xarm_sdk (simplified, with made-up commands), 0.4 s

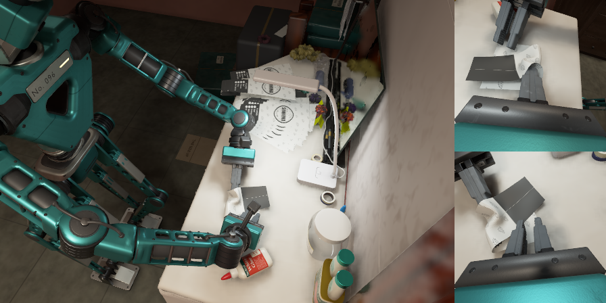R 612 -52 769, 10 77 -63, 99 -13 0, 18. L 543 18 773, 12 -86 -50, -99 -15 0, 0. Camera 668 -468 1588, -18 59 -78, 96 29 0
right.set_servo_cartesian([611.8, -51.6, 769.4, -179.9, -50.8, 82.3])
right.set_gripper_position(162)
left.set_servo_cartesian([543.3, 18.3, 773.5, 179.6, -59.8, -81.3])
left.set_gripper_position(0)

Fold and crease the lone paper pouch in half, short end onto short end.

right.set_servo_cartesian([611.7, -51.5, 756.5, -179.8, -49.7, 81.9])
right.set_gripper_position(163)
left.set_servo_cartesian([528.3, 16.0, 780.3, 178.9, -59.5, -80.9])
